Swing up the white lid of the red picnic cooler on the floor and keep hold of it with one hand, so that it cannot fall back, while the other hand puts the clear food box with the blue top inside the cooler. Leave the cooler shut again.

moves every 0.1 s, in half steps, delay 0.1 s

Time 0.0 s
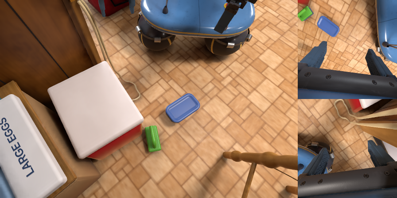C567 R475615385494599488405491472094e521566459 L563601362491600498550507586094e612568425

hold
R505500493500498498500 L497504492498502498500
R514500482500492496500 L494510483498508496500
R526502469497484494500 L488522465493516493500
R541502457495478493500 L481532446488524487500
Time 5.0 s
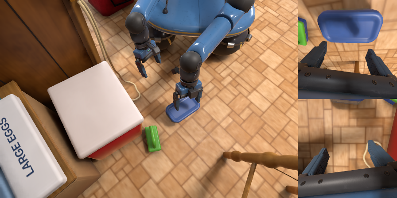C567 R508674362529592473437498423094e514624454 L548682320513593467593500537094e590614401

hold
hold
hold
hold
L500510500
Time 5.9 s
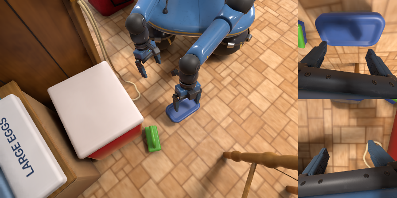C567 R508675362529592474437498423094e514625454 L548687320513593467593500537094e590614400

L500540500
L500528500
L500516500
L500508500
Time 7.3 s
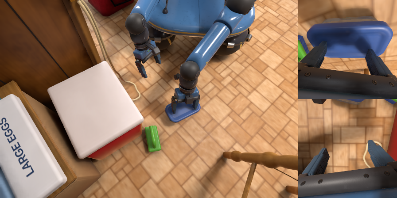C567 R508675362529592473437498423094e514625454 L547696319506593464599500517094e590614399

L502508500500540500500
L504508500502540500500
L504508500502538500500
L502508500500538500500
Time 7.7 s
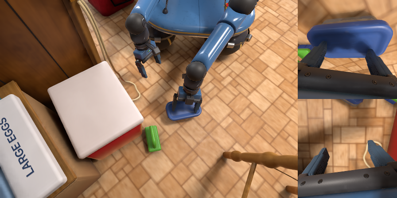C567 R508675362529592473437498423094e514625454 L547696318494593465599500484094e595616401

L502508500500540500500
L502508500500540500500
L502508500500538500500
L502508502502536500500
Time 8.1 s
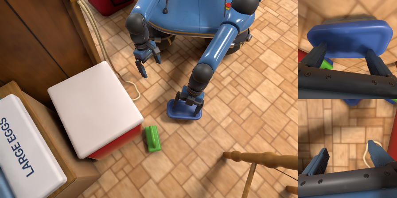C567 R508675362529592473437498423094e514625454 L547696318485593467591500460094e597617401

L502508502502530500500
L502508502500522500500
L502508504500512500500
hold
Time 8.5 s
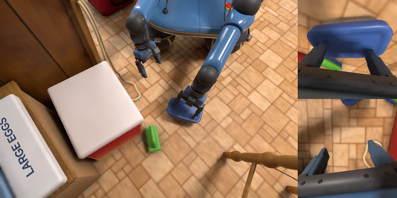C567 R508675362529592473437498423094e514625454 L547696317478593471580500440094e599617400

hold
L502496504502502498500
L500482504
L494462499496506499500
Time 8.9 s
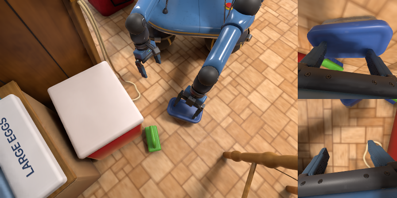C567 R508675362529592474437498423094e514625454 L548696318479593471580500439094e599617401

L487450496492512499500
L479452495488520498500
L471460492483526496500
L465466490481530494500
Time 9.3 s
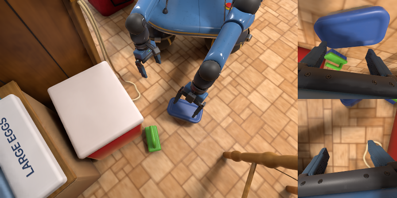C567 R508675362529592474437498423094e514625454 L544686317476591467572494431094e599618404

L463468491481530494500
L463468493479530495500
L463466493479532495500
L463466494479532495500
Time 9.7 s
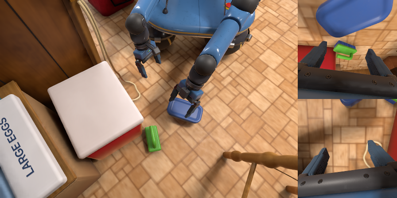C567 R508675362529592474437498423094e514625454 L537679315472587460556481420094e598618404

L461466493479530497500
L463468494479530497500
L463466494479532495481
L463466494477532495500
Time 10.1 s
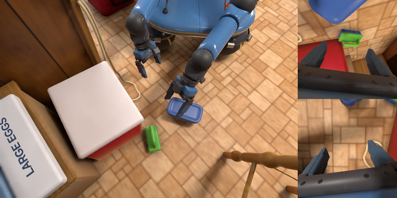C567 R508675362529592474437498423094e514625454 L528671314464581454532464412094e596618405

L461464495477530495500
L461466497479530495500
L461464497479530495500
L461464497477530495500
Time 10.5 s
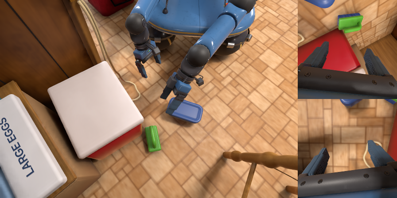C567 R508675362529592474437498423094e514625454 L519664313456575450509449415075e595617405

L462464499477530495500
L462464499477530495500
L460464499477530495500
L460464499477530493500
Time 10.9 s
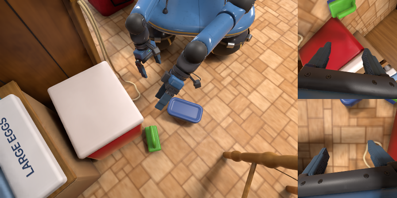C567 R508675362529592474437498423094e514625454 L510656313447568449488435425075e593616404

L460466501479528493500
L462466501479528495500
L460464503477530495500
L460464503477530493500
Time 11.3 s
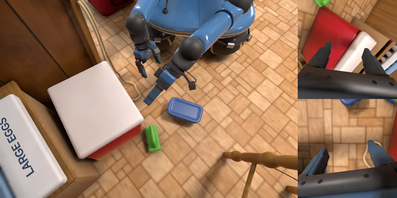C567 R508675362529592474437498423094e514625454 L503649313440563450472425440075e591615402

L460464503477528493500
L464466502479526495500
L468472504481524496500
L478478503488516498500
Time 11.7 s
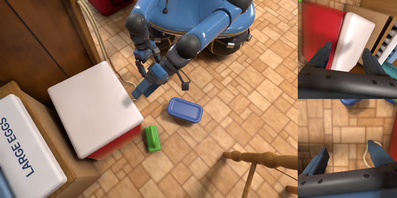C567 R508675362529592474437498423094e514625454 L494641314433558454457418461075e587613400

L490488501494508499500
L496496500
hold
L500500500500500500500
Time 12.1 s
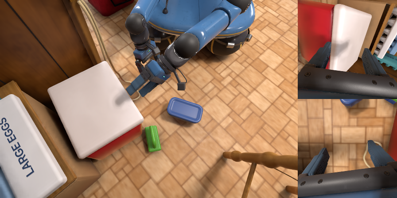C567 R508675362529592474437498423094e514625454 L491638314430555456453417470075e586612399

hold
L500502498
L494512497
L487524494498500500500
L478538489498498500500
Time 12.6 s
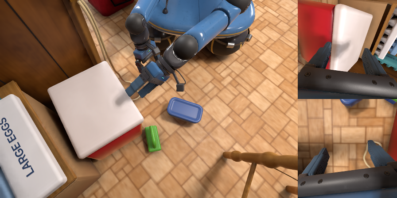C567 R508675362529592474437498423094e514625454 L490640314430555455453417470075e586612399

L474550483498498502500
L476544485
L480528488
L485510492
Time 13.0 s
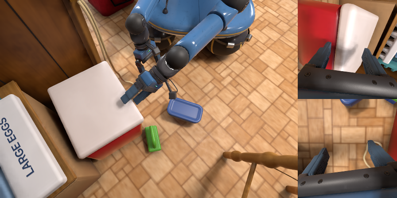C567 R508675362529592474437498423094e514625454 L485650310429554454454416471075e581608395

L491498495
L496486497
R502500498 L498480498
R504502483500496498500 L496468499
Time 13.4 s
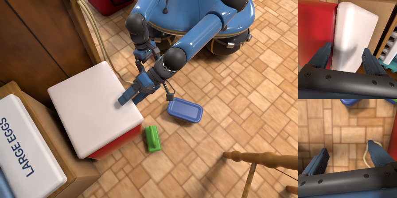C567 R508675362529592474437498423094e514625454 L483649309430555455454416470075e579606393

R510504465497490494500 L494454497
R519514439497484490500 L489440493498498500500
R526526418497478488500 L487428490498496500500
R536538413494476485500 L480416486496494500500
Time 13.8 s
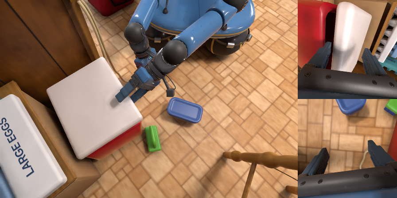C567 R511677352536590475444500417094e512626446 L482639309431555454453417470075e579606393

R542550418492476485500 L474406483494494501500
R545556426492476485500 L465402478494494503500
R542552432492478485500 L458406473494492503500
R530538452493486489500 L447416466494492501500
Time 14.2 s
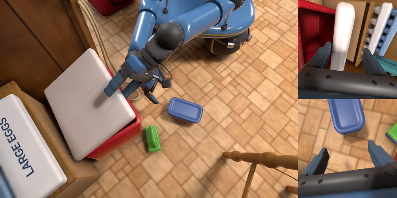C567 R521690332552583480462501407094e506623420 L475618304433553448455415471075e571598389

R521522471495492495500 L439428459494494501468
R508510487498496498500 L436448457496496502500
R501504496 L439468459496496502500
L452482468
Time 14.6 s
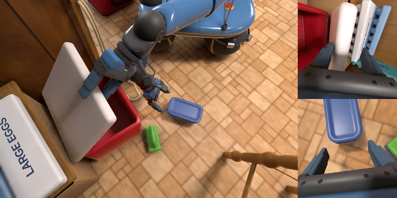C567 R524693328555581480466500406094e506621415 L461606295435551444457414472052e559579381

L467492478498500502500
L484500488500500502497
R500500500
hold
